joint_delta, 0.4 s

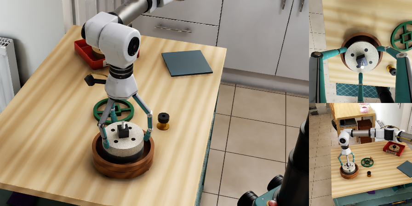R joints 76 30 -78 56 -104 87 6, 682 -197 95, 0 0 -100, -94 -33 0, 114, tips 0 -57 199, 56 34 200, -59 35 200. Torso joints 432. Base. Camera 1166 629 932, -46 -65 -60, -83 55 4

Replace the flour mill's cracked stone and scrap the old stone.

R551546511560524560437546t500473501i522510499m480511499 B500500500
